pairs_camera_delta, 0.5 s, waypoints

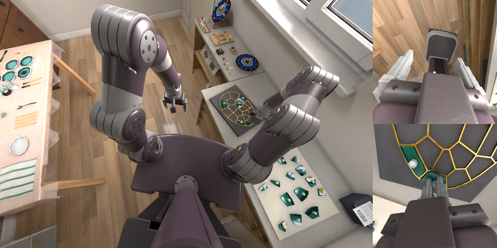R 440 -21 848, -1 37 93, 48 -81 33, 12. L -59 -96 707, 0 36 93, 99 16 -6, 94. Base. Camera 1589, 0 -36 -93

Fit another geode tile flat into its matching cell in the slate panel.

R: position x=+0 y=+2 z=+6 rotation rx=+0.1 ry=+0.3 rz=+0.6 grip=-12 | L: position x=+0 y=+0 z=+0 rotation rx=+0.0 ry=+0.1 rz=+0.0 | base forward=+0 left=+0 turn_left=+0.0
